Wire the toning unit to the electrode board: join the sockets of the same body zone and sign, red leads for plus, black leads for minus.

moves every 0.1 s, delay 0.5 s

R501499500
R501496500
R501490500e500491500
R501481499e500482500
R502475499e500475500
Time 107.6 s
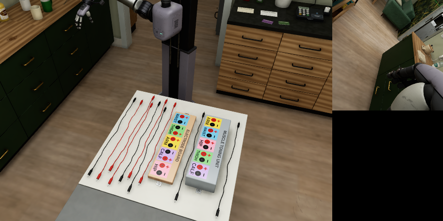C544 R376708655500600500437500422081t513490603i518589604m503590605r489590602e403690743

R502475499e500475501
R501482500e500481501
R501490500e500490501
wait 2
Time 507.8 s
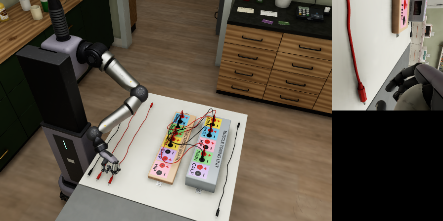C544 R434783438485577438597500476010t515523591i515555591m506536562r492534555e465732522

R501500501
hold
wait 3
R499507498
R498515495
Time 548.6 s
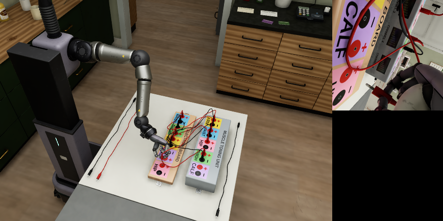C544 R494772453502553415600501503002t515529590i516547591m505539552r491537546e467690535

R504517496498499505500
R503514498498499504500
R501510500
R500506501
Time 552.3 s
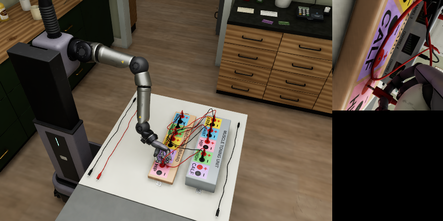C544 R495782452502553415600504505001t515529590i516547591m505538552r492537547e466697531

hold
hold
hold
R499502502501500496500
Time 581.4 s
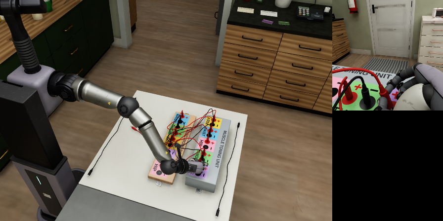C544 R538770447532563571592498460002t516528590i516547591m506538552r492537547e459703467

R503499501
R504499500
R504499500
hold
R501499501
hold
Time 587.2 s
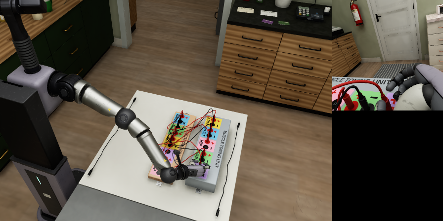C544 R539767445532547582593500464010t515523591i514556591m505536562r492534555e455716464

R498499502
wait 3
R499497503
R500496503t499504500i500496501
Rt500505500
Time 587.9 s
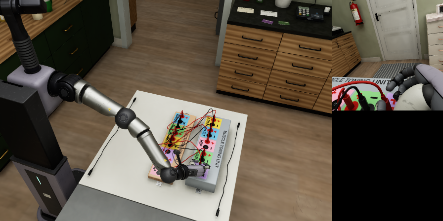C544 R539767445532547582593500463010t515523591i514556591m505536562r492534555e455716464

Rt500504500i501495500
Ri501494500
Rt500501500
Rt500501500
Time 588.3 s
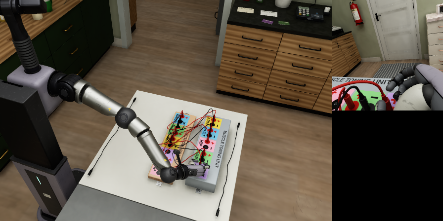C544 R539767445532547582593500463010t515524591i514556591m505536562r492534555e456716464

Rt500502500
Rt500500499i500498499
Rt500505497i501493496m500500499r500500499
R498501501t501510494i502489493m501500497r500500497
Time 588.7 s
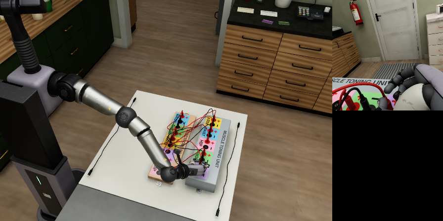C544 R539766445532547582593500463002t515528591i515550592m505536562r492534555e456715464

R498502501t501511494i502488493
R498503500t501509496i502490495m500500497
R498504500t501507497i501493496m500500497r500500498
R498506499t500506498i500494497r500500498
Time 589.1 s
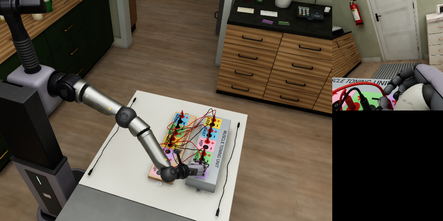C544 R539766445532547582593500463000t515529590i516547592m505536562r492534555e456715464

R498507500t500504499i500495498m500500497r500500498
R498508500t499503499i499496499r500500498
R498509500500500501500t499502500i500497499m500500498r500500498
R498509501m500501499r500501499
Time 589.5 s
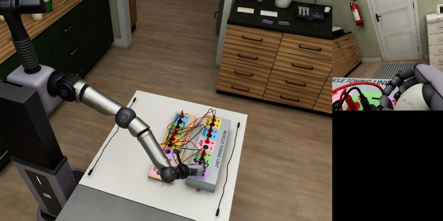C544 R539767445532547582593500464000t515531589i516544591m505536559r492534553e456716464

R498509501t499501500i500498499m500501501
R498511501m500500502r500501501
R499512500m500500503r500500502
R498512500
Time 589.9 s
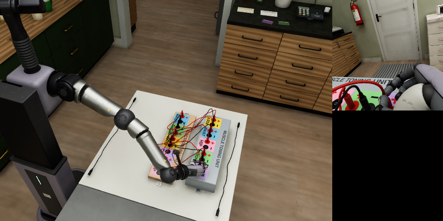C544 R538768445532547582593499464000t516530589i516545592m505536555r492534550e455717463

R497513501t500505498i500497500
R496513500t500507497i501496499m500500499r500500499
R496514499t500508497m500500497r500500498
R497515498t500509497i500495499
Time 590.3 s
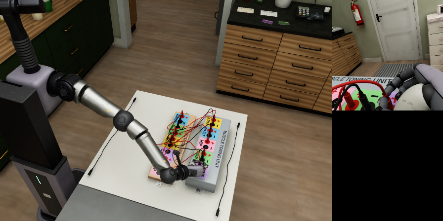C544 R538768445532546583593499464000t515528590i516544590m506537556r492535550e454719463

R498515497t500509496i500494498m500500498r500501498
R499515498m500501498r500501498
R498516498i501494499
R497515498t500508497i501496501r500501499
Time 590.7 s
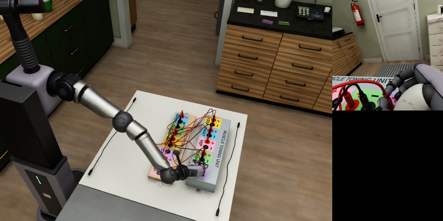C544 R539768445532546583593499464000t515529590i517543589m506537557r492535551e453720462

hold
hold
Rt497504499i499497500m500500499
Rt497502499i498498499
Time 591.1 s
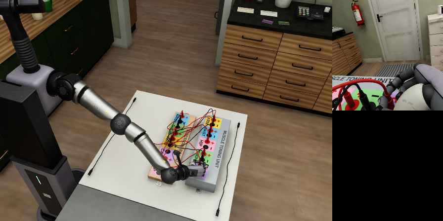C544 R539769446532546583593499464000t516530590i517542587m506537554r492536548e451723460

Rt496501500i498499500m500500501
R498507499500500501500m500499503r500499502
R498499501t497501500i500500501m500499504r500499503
R498496501500500500500t499501500m500500501r500500501
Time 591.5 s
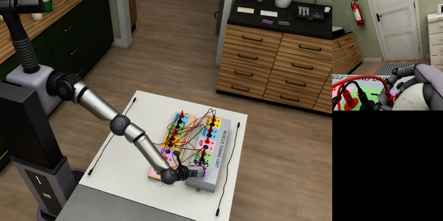C544 R539770446532547583593499464000t519532589i519542590m506538553r492536547e451723460

R498496502t501500500i500500499m500501498r500501498
Rt501499499i500501499m500501497r500501498
Rt501497499i500503499
Rt500496500i500504500
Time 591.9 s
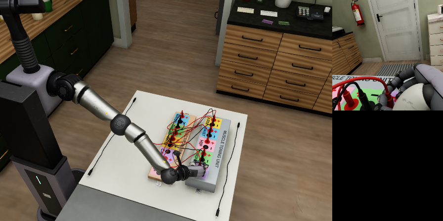C544 R539769446532547583593499465000t518531590i517543590m506537555r492536548e451723460

Rt499493501i499509501m500499502r500499502
Rt498496501i499509501m500499505r500498504
Rt497498500i498506501m500498506r500498506
Rt498500500i499503501m500499506r500499505
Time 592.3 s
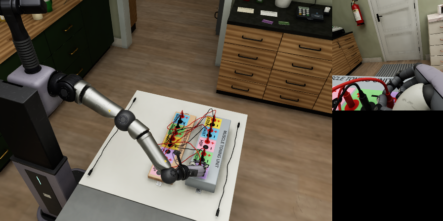C544 R539769446532547582593499464000t518530590i517544590m506538553r492536547e454719463

Rt498500500m500500504r500499504
R498497500m500501503
R498495499500500501500
R497494499
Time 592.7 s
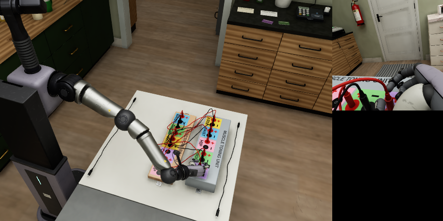C544 R539768446532546583593499464008t517524590i516553591m506537556r492535550e455718463

hold
hold
R498499501
R499499501
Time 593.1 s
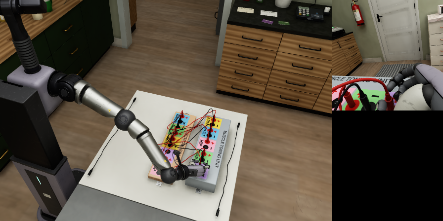C544 R539768445532546583593499464009t515524590i515555591m506537562r492534555e455718463

hold
hold
R499498501500501501500
R500498500
R500497500t500505500i500495500
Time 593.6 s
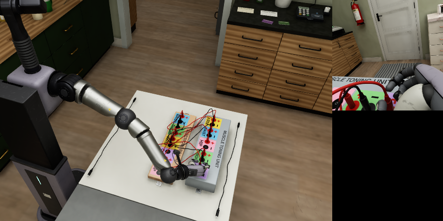C544 R538767445532547583593500464009t515524590i515555591m506537562r492534555e455717464

R500498500499501500500
Ri500495500
Ri500496500
hold
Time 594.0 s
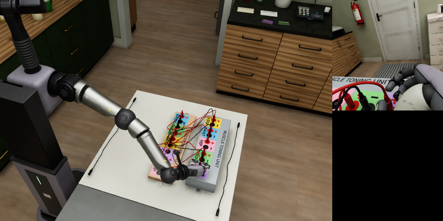C544 R538767445532547583593500464009t515524590i515555591m506537562r492534555e455717464

Rt500497500i500499500
Rt500502499i501496498
Rt501508496i502491495m500500497r500500498
Rt502514493i503486492
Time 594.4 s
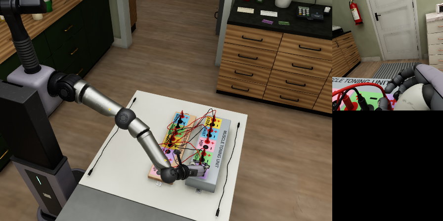C544 R539767444532547582593500463003t515528590i515550592m506537562r492534555e455716464

Rt502514492i503487492r500500497
R498499502t501513493m500500497
R498501502t501511494i502490494r500500498
R498502502t501509496i502492496m500500497r500500498
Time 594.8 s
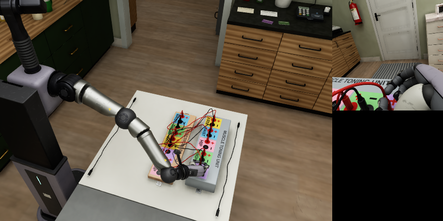C544 R539767444532547582593500463000t515529590i516546591m506537562r492534555e455716464

R497504502t501507497i501494497r500500498
R497505502t501505498i501495498m500500498r500500498
R498507502t501503499i501496499m500500498r500500498
R498508501t500502499i500497499r500501498
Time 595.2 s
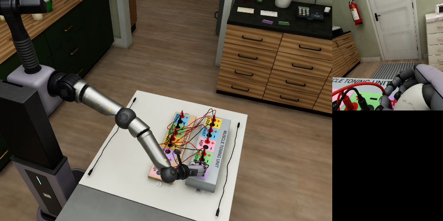C544 R539767444533547582593500463000t515531589i516544590m506537558r492534552e455716464

R499508501t499501500i500498499r500501499
R499509501i500498499m500500501r500501501
R498508501i500499500m500500502
R498510501i500498500m500500503r500500502
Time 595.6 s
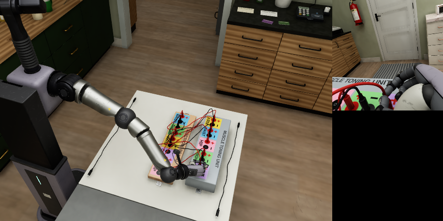C544 R539767445533547582593500463000t515531589i516544591m506537555r492534550e455716464

R498511501t500504499i501497499m500500501
R498512501t500505498i501496499m500500499r500501499
R497513501t500506498m500500498
R497513501t500507497i500495499m500500498r500501498
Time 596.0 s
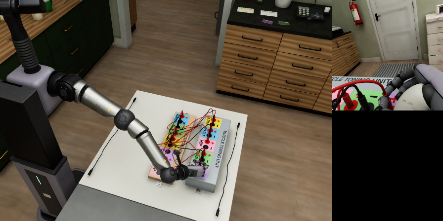C544 R539768445533547582593499463000t515529590i516544590m506537555r492535549e455718463

R496514500t500508497m500501498r500501498
R497514498
R498515497
R499516498i501494499m500500499
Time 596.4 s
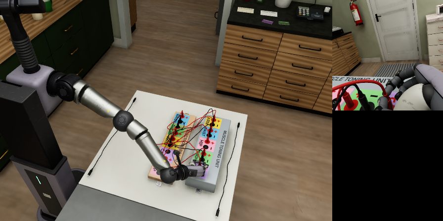C544 R539768445533547582593499463000t516529590i517543589m506537556r492535550e454719463

R499516499
R498516500
hold
Ri500497500
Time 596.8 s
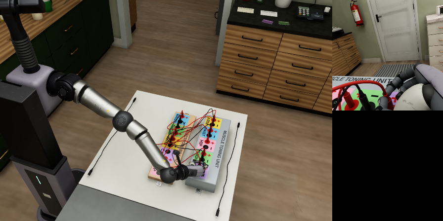C544 R539768445533547582593498464000t515529590i516543589m506538554r492536547e453720462

Rt499507497
Ri499497500
Rt499505498i499498501
R497511499i500498501
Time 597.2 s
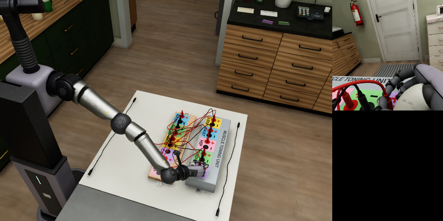C544 R539769445533547582593499463000t516529590i517542588m506538553r492536547e452722461

R498506500t499502499i500501502m500500502r500499502
R498501501t499498500i499508503m499499506r500499504
R499500501500501500500t499495500i498512503m499499509r500497506
R499498500i498512503r500498506
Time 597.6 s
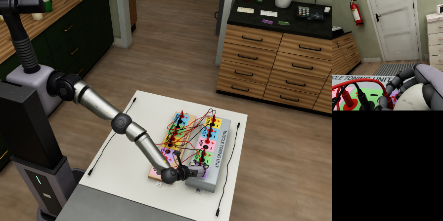C544 R539770446533547582593499464000t516529590i516543589m506538553r492536547e452722461

R496488495500500499500t499496500m500500502
R493476490t499497500i500502500m500500502
R491462485t499499500m500500501
R492450484
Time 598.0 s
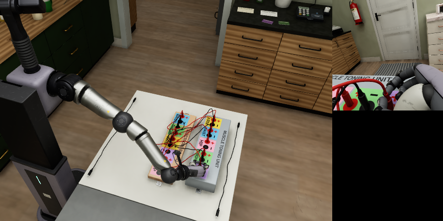C544 R539770446533548582593500463001t516528590i516546590m505537557r492535550e453721462

R492448486t500501500
R493454490
R495469495
hold
